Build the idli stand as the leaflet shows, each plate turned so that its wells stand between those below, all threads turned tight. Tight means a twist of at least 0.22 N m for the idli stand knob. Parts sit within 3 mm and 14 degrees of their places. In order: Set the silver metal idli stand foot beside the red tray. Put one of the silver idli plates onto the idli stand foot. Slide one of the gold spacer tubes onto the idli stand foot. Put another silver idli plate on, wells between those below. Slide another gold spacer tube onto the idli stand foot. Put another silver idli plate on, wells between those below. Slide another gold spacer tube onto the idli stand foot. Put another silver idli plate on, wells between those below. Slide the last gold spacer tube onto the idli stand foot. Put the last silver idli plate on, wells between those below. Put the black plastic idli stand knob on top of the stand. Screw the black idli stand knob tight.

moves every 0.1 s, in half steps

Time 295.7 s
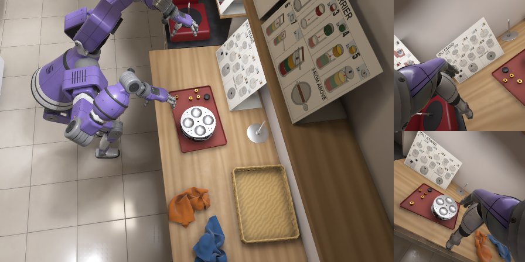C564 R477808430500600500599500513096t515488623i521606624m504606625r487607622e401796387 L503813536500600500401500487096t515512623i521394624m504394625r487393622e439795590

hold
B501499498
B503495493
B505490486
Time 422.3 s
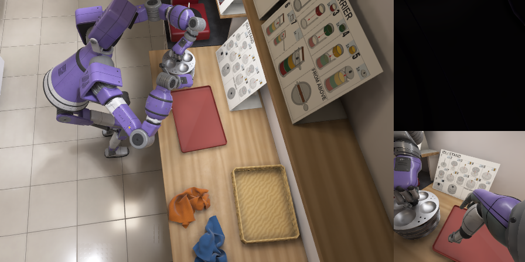C564 R503841483489591539596500527052t514501625i515592626m506544574r490540566e457842403 L497850528500600500576500565019t515477624i515431625m506455562r490457556e462820583

L500498500501496498500t500504500i500496500m500500501
L500498500500464500500t500506500i500494500m500501505r500502504e487496534
L500498500500424500500m500502507r500503506
L502498501500402500500t500503500i500497500m500502508r500503507e456500586
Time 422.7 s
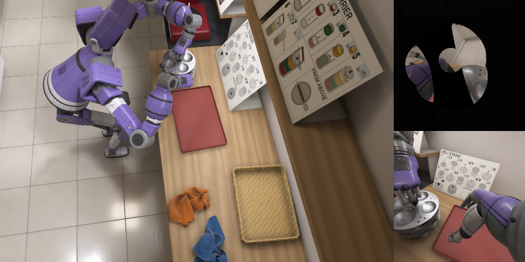C564 R503841483489591539596500527052t514501625i515592626m506544574r490540566e457842403 L497850528500600501546499589027t515483624i515425625m506457568r490459561e459820590

L500498500498396499500m500500506r500501506
L500498500498394499500m500499504
L500498500497396500500m500499503e450474562
L500498500497398500500r500500501
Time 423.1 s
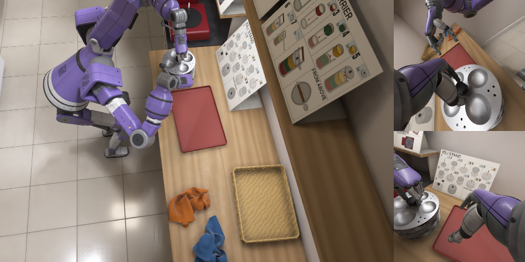C564 R503841483489591539596500527052t514501625i515592626m506544574r490540566e457843403 L497850528500600502470498595028t515483624i515424625m506456574r490460565e449817606

L500498500498400499500t500499500
L501498498498400499500
L501498498498400499500e491450495
L500498500498400499500
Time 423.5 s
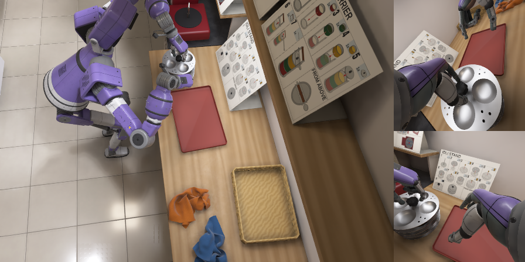C564 R503841483489591539596500527052t514501625i515592626m506544574r490540566e457843403 L497849528499600501413499549027t515483624i515424625m506456574r490460566e444807609

L500498500498396499500e520448454
L500500500500398500500
L501500498501396498500e537454422
L501500498501396498500
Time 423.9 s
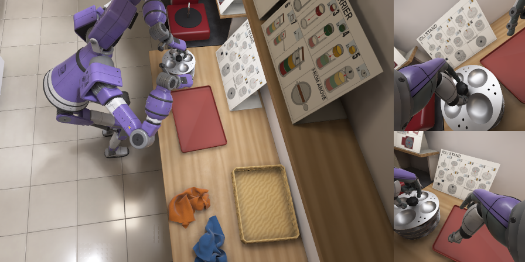C564 R503841483489591539596500527052t514501625i515592626m506544574r490540566e457842403 L497849528500600500403500474027t515483624i515424625m506456574r490460566e450797597

L500498500502394501500
L499498502502422501500e527486431
L499500502503466500500
hold
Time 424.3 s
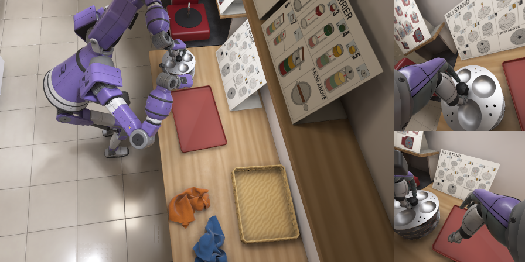C564 R503841483489591539596500527052t514501625i515592626m506544574r490540566e457842403 L497849529500600500424500435027t515483624i515424625m506456574r490460566e455794584

hold
hold
L500500497
hold
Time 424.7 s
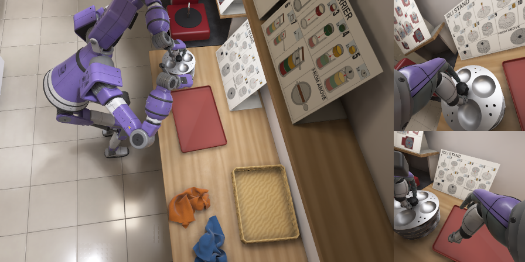C564 R503841483489591539596500527052t514501625i515592626m506544574r490540566e457842403 L497849528500600500424500435027t515483624i515424625m506456574r490460566e455794583

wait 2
L500502500t500495500i500504500
L500504503499498502500
hold
L500502500t500496500i500504500
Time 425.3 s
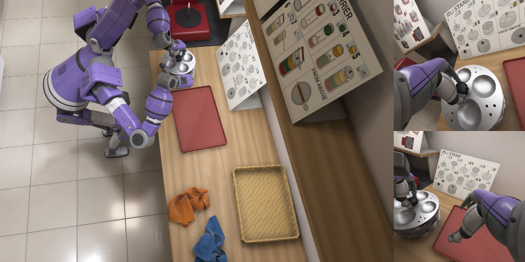C564 R503841483489591539596500527052t514501625i515592626m506544574r490540566e457842403 L497849529499600500425499434021t515478624i515428625m506456574r490460566e455794583

Lt500496500
Lt500496500i500504500
L500504500t500501500i500504500
L500506500500508500500t500499500i500499500
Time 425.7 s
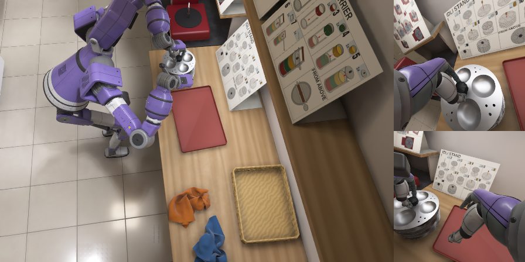C564 R503841483489591539596500527052t514501625i515592626m506544574r490540566e457842403 L497850528499600500425499434018t515476625i515431625m506456574r490460566e455794583

L500506500500544500500t501491498i501507499m500500499r500500499
L500502500500582500500t501483496i502515496m500500497r500500497e471512572
L499500502498600499500t502479494i503521494
L500500500498604499500m500500497r500500497e459534586
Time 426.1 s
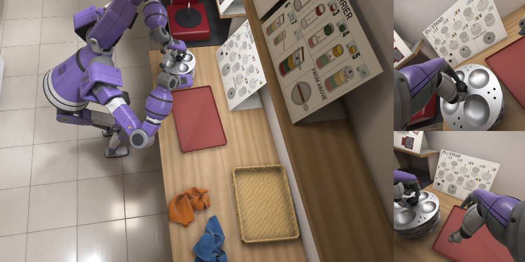C564 R502841483489591539596500527052t514501625i515592626m506544574r490540566e457842403 L497851528499600500402499480015t516474624i515432625m506456572r490460563e451798596

L500500500500604500500t501479494i503521494m500500497r500500497
L500500500500606500500m500500497
L500500500499604502500m500500497r500500497e475542545
L500500500499600502500m500500497r500499497
